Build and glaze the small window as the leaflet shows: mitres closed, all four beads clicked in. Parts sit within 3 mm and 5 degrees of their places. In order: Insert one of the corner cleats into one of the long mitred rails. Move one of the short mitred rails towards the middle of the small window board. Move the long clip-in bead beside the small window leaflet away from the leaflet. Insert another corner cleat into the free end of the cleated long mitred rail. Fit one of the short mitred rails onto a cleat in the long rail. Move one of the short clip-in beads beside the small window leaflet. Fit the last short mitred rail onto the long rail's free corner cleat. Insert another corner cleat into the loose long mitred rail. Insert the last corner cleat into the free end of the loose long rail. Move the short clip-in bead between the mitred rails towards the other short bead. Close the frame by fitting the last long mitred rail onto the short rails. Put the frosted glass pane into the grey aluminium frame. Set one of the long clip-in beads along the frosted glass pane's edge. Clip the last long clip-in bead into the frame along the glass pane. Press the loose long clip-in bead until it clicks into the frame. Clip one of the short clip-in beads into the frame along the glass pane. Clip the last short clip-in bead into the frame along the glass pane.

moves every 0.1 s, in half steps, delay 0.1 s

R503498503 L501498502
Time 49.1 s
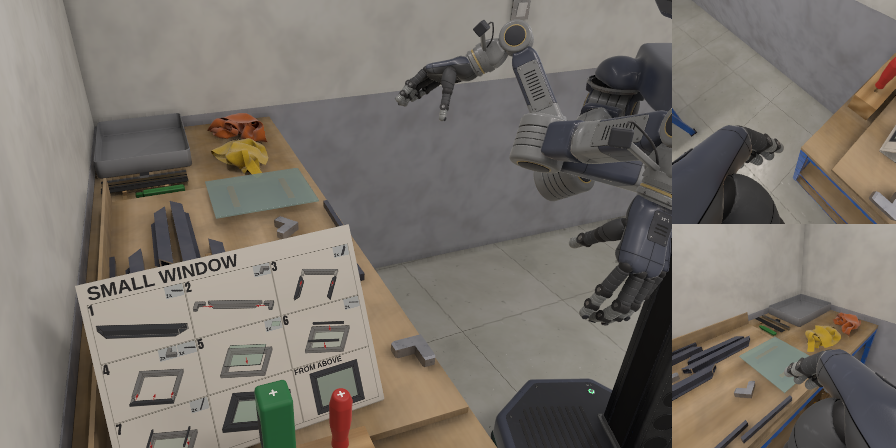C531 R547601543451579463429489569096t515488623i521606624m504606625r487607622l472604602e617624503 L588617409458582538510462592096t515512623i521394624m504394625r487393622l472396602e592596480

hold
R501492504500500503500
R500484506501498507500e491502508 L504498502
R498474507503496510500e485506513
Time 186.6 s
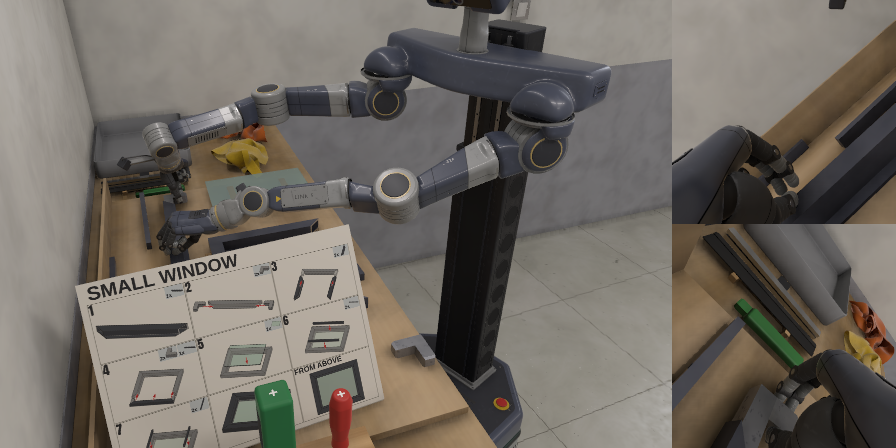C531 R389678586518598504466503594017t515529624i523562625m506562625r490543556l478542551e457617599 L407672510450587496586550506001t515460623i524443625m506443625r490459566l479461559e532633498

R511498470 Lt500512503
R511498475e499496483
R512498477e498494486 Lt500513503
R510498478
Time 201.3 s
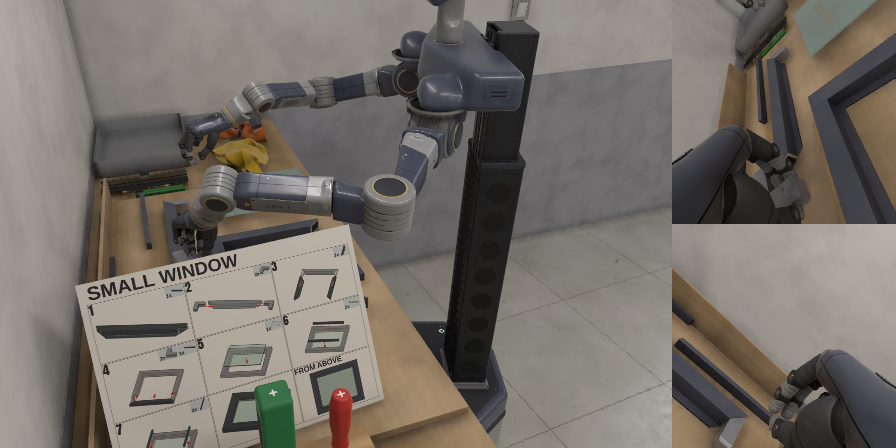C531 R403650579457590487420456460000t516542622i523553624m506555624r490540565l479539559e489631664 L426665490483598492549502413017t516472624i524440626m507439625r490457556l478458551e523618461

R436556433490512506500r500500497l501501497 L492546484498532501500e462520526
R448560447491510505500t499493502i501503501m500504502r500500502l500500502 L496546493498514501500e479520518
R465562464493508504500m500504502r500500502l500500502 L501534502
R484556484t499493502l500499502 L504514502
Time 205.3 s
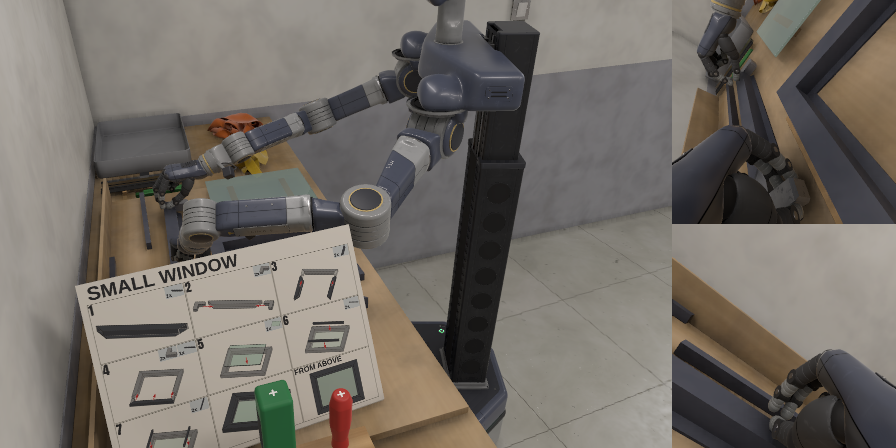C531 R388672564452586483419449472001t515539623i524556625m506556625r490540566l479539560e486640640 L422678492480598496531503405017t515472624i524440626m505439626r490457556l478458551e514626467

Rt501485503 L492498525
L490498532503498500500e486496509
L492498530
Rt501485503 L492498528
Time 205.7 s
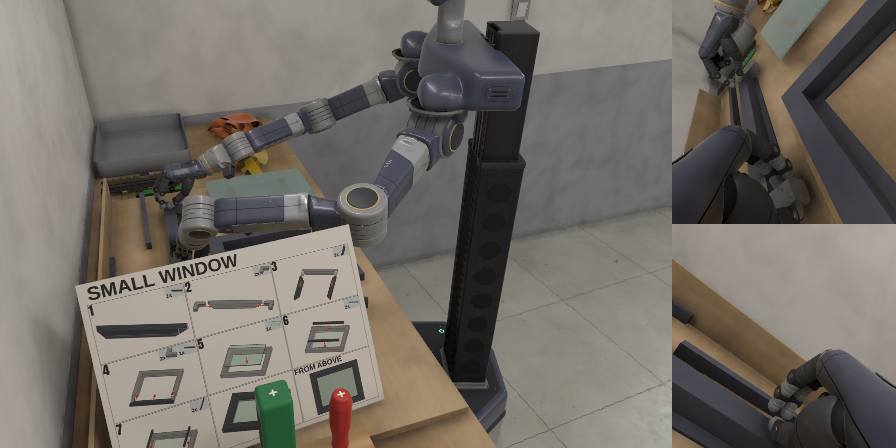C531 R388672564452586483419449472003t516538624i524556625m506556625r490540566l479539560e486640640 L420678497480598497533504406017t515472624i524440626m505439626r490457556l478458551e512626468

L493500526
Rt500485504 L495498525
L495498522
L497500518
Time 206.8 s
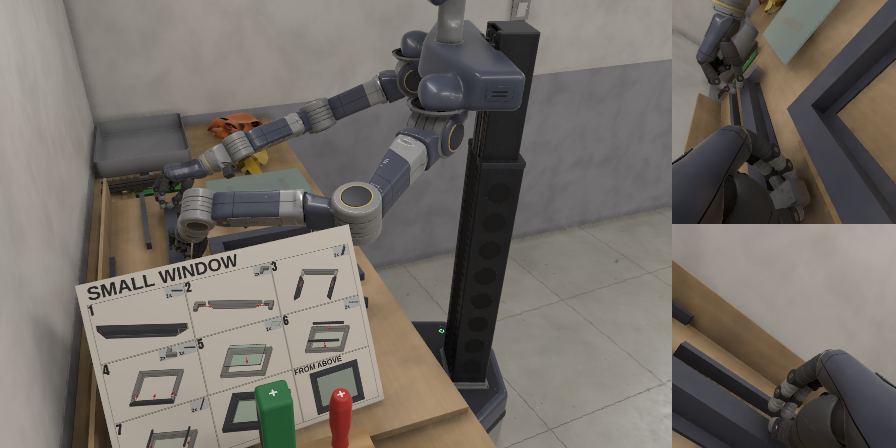C531 R388672564452586483419449472003t515538625i524556625m506556625r490540566l479539560e486640640 L418678504480598497533504406018t515473624i524440626m505439625r490457556l478458551e510626470

Lt500502500i499496500m500496500
Lt500503500i500495500m500495500
Lt500509500i500487500m500487500r500500503l501502503
L501498502t500510500r500501504l500501503
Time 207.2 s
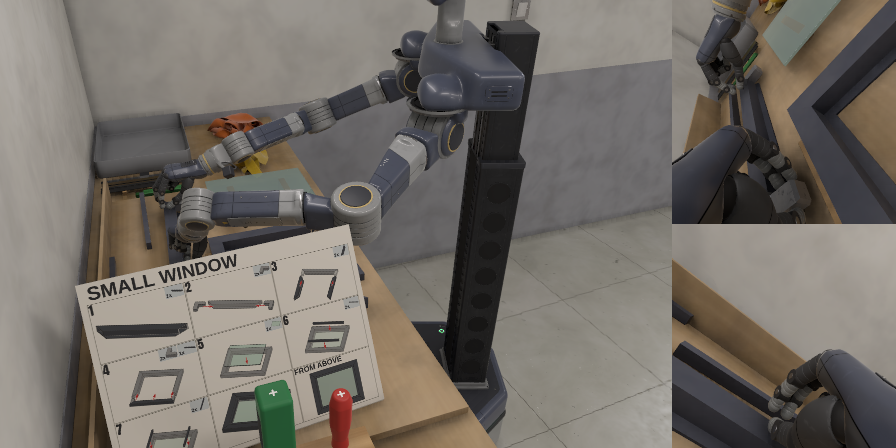C531 R388672564452586483419449472003t515538624i524556625m506556625r490540566l479539560e486640640 L418678504480598497533504406026t515477624i523436626m505436626r490457556l478458551e510626470

Lt500505500m501492500r500502507l500501504
Lt500499500m501498500r500501504l500501502
Lr500499504l501503504
Lt500497500r500500502l501502503
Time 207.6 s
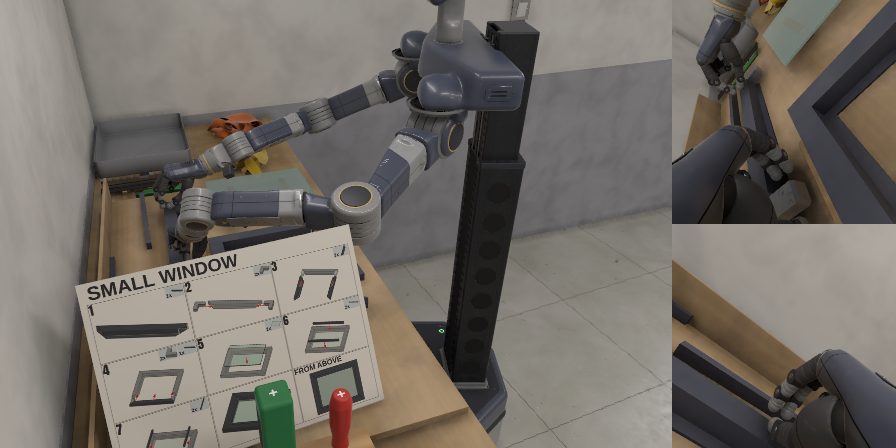C531 R388672564452586483419449472003t515538624i524556625m506556625r490540566l479539560e486640640 L418678504480598498533504406044t515484624i523425626m506425626r490459562l478459555e510626470

Lr500500502l501501503
Rt500484502
Lr500501501
R505508503 L501494502r500501501l500499501
R509482508502500499500 L501472502
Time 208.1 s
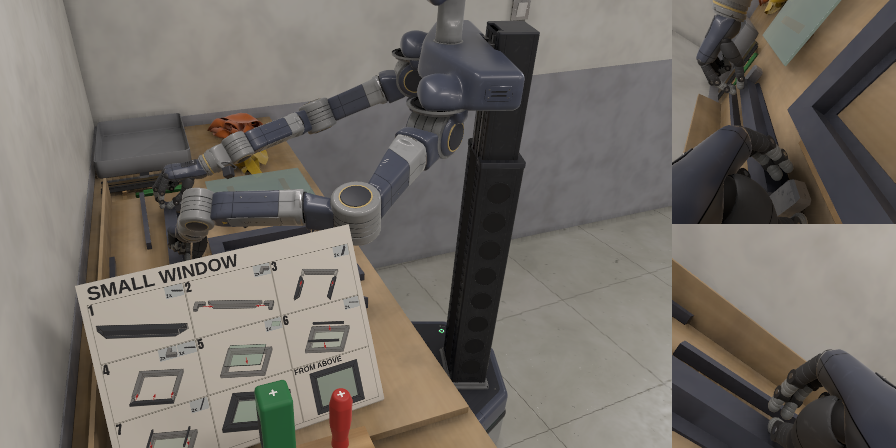C531 R388672564452586483419449472004t515537624i524556625m506556625r490540566l479539560e486640640 L418678504480598497533504406041t515482625i523425626m506425626r490459565l479462559e510626470

R516454516503498497500t500486503 L503448503r500500501e496472495
R534436537506494498500t499496501 L503438503e496466495
R556430557509492498500t500510499 L503442503e496468498
R569436570510490497500t500513498 L503464503e496480501
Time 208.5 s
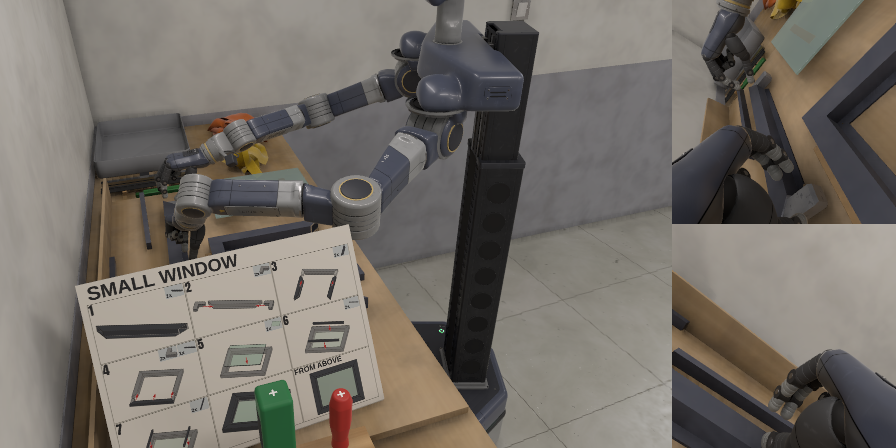C531 R392664567454587485419451469018t515523626i524556625m506557625r490540566l479539560e486637647 L418670504480598497533504406041t515482625i523425626m506425626r490460566l479461559e510621469

R572442573510486494500t500511498 Le495496504
R573446575512486493500t500506499
R573444575513486494500
R574446576513486494500e538456583
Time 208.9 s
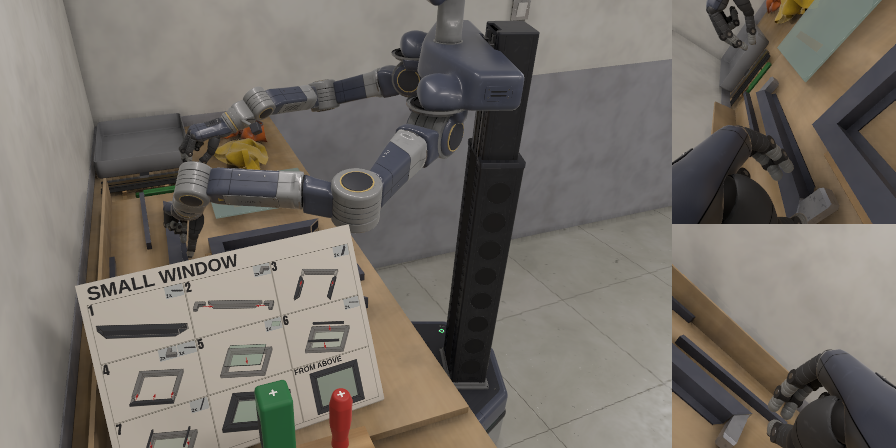C531 R407651584457590488420456458005t515536624i524556625m506557625r490540566l479539560e491632667 L418665504480598497533504406041t515482625i523425626m506425626r490460566l479461559e509619469

R577450579512486495500 L504498502
R578454581513486497500
R577456579513486497500
R578458578515484496500e566462567
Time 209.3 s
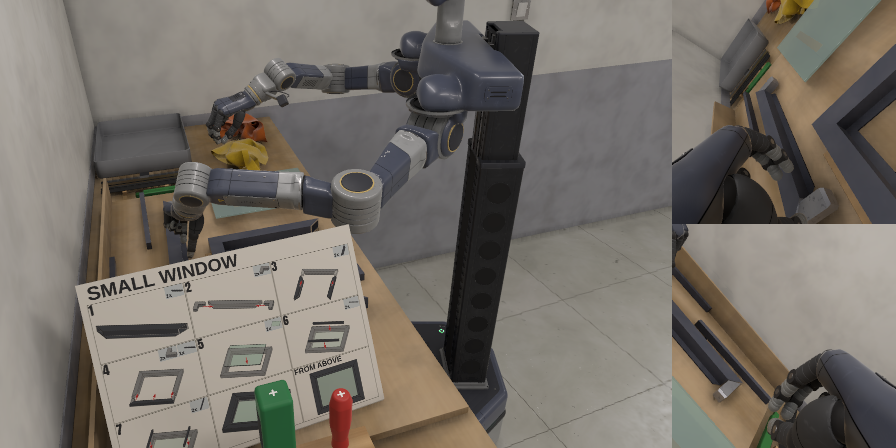C531 R423640601460591492425462446004t515537624i524556625m506557625r490540566l479539560e501624685 L418665504480598498533504406041t515482625i523425626m506425626r490460566l479461559e510619469

R580460579516484497500
R581462581514484498500
R579466582514484498500
R579470582514484498500
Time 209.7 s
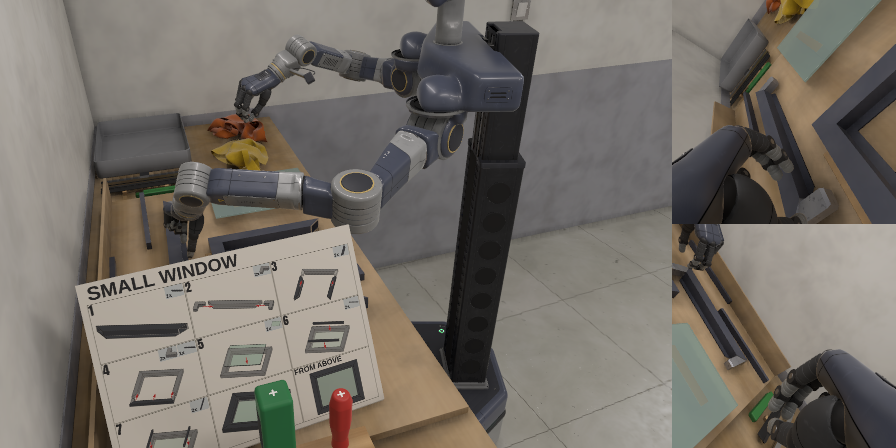C531 R440631619461592498431470434004t515537624i524556625m506557625r490540566l479539560e518619699 L418665504480598498533504406041t515482625i523425626m506425626r490460566l479461559e509619469

R582474583514484498500e592502532
R582478583514482501500e596512524
R582482583514482501500e594520515
R582484583514484501500e589522506
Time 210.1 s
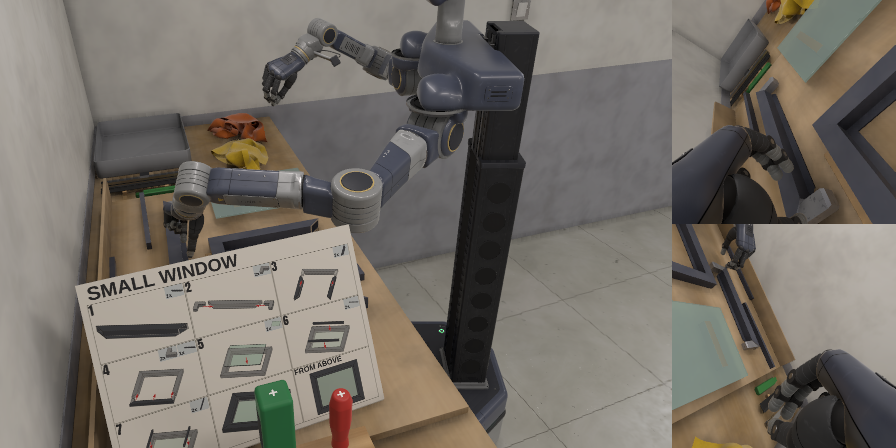C531 R459625640460592504442478422004t515537624i524556625m506557625r490540566l479539560e544621707 L418665504480598497533504406041t515482625i523425626m506425626r490460566l479461559e509619469

R580484579514484501500e581522500
R565486565511486501500e559518495
R545490548508490501500e540512495
R525494526
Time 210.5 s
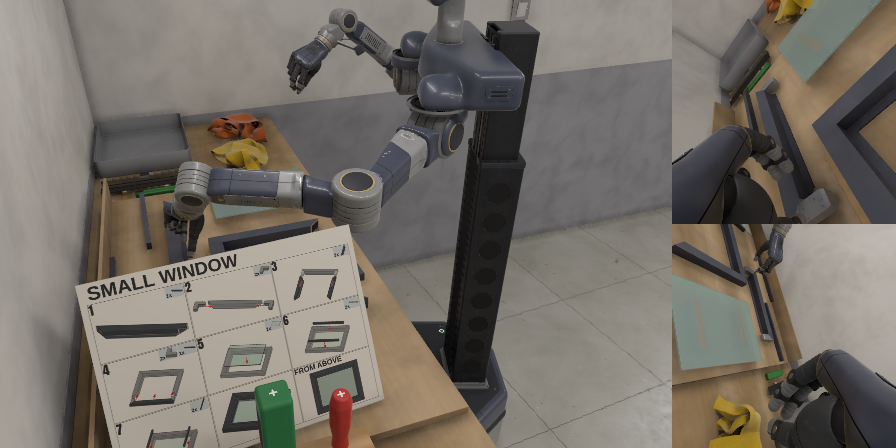C531 R473623654458590508450484415004t515537624i524556625m506557625r490540566l479539560e557625707 L418665504480598497533504406041t515482625i523425626m506425626r490460566l479461559e509619469

R509498508502498499500
hold
hold
R503498500
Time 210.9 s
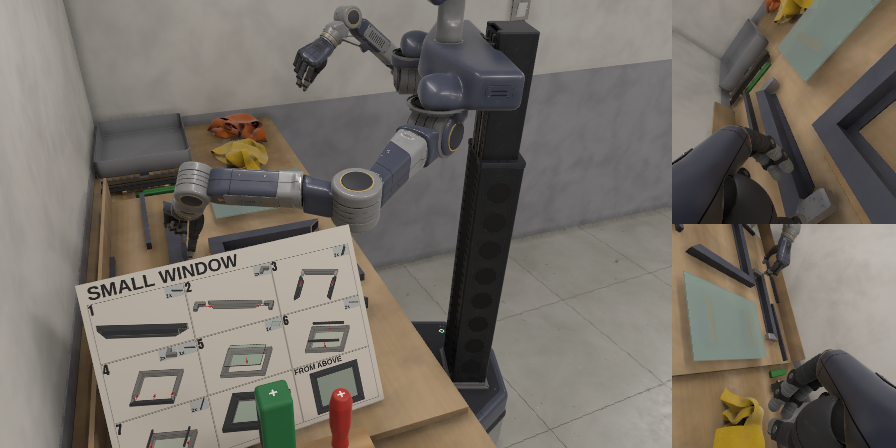C531 R476622658458590509453486413004t515537624i524556625m506557625r490540566l479539560e560626707 L418665504480598497533504406041t515482625i523425626m506425626r490460566l479461559e509619469

hold
hold
L503498497
hold
hold
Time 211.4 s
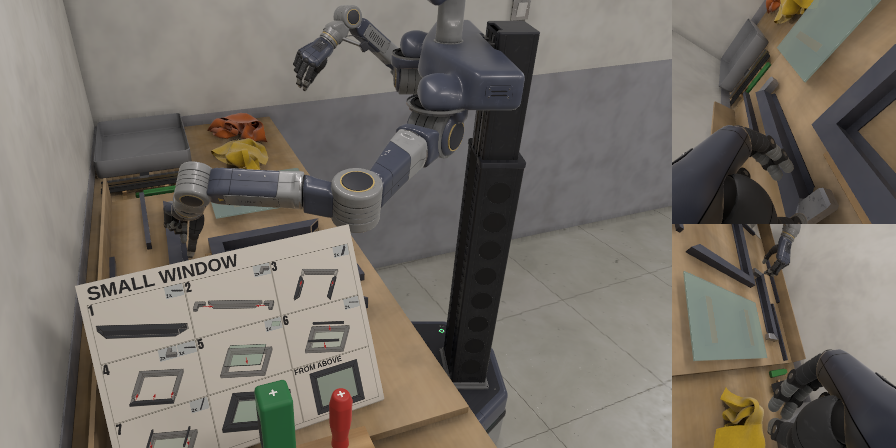C531 R476622658458590509452486413004t515537624i524556625m506557625r490540566l479539560e560626707 L418665504480598497533504406041t515482625i523425626m506425626r490460566l479461559e509619469

hold
R503494497 L501494502
R502482499e498482501 L501482502e497482503
R503466500e498464501 L503464500e497464503
R503454500e496456501 L504452499e498458501
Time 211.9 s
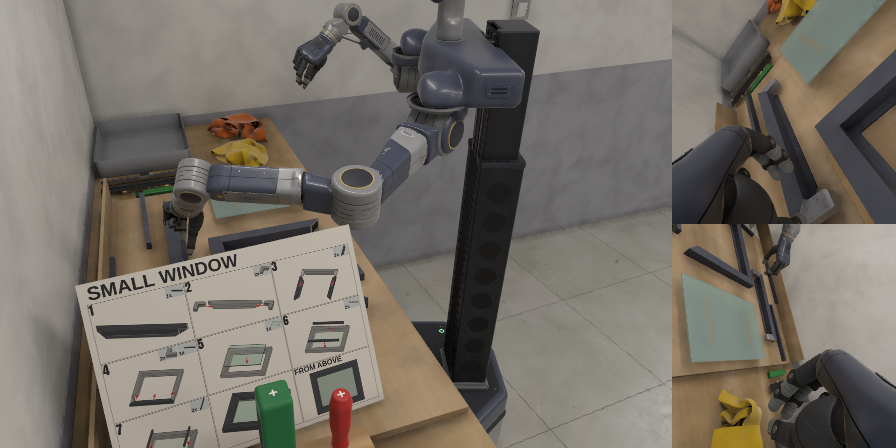C531 R476619658458590509452486413004t515537624i524556625m506557625r490540566l479539560e559624707 L418662504480598497533504406041t515482625i523425626m506425626r490460566l479461559e509617469

R503448500e494452502 L504448499e497456503
R503452500e496452501 L502450499e497456503
R503458500e497458500 L500458500e497458503
R502464499e499464498 L501466502e497462503
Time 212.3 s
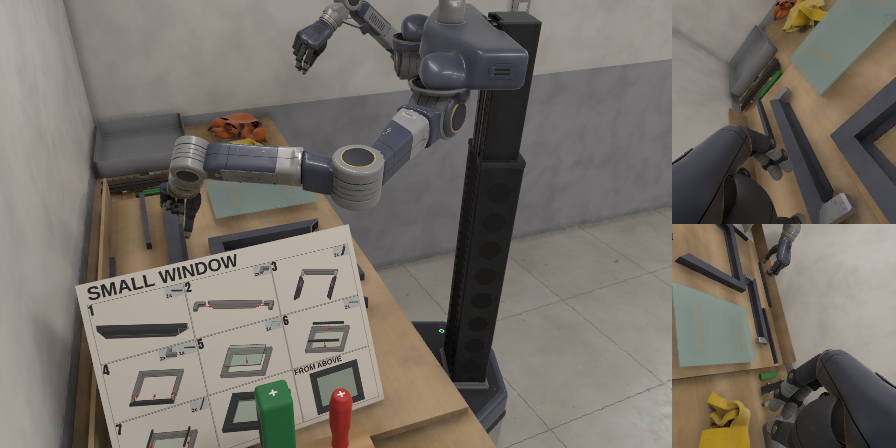C531 R476609658458590509453486413004t515537624i524556625m506557625r490540566l479539560e559614707 L418651504480598497533504406041t515482625i523425626m506425626r490460566l479461559e509607469

R502478499e502474499 L503476500e497470503
hold
R503498500
hold
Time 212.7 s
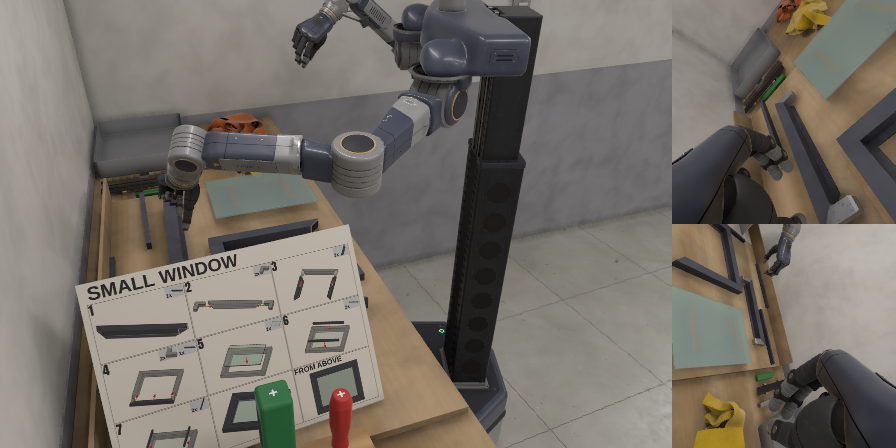C531 R476605658458590509452486413004t515537624i524556625m506557625r490540566l479539560e560608707 L418648504480598497533504406041t515482625i523425626m506425626r490460566l479461559e509601469

hold
hold
L524496519498512501500t500495500i500506500m500505500
L550496541497526503500
L570494559498538504500t500495500m500505500
